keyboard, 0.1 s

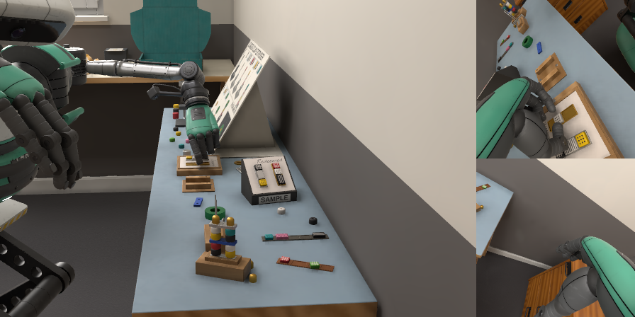R -231 193 588, 0 100 0, 98 0 -18, 96, tips 15 -12 123, 21 106 124, 4 106 125, -13 107 122, -28 104 102. L -92 430 1354, 12 99 6, -11 -5 99, 9, tips 18 -30 106, 18 -63 107, 7 -44 68, -10 -41 60, -22 -41 54. Base. Camera 1249, 0 30 96, 100 0 0

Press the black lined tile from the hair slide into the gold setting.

L> d3 r11 s12 middle 0 1 2 ring 0 1 2 little 0 0 2
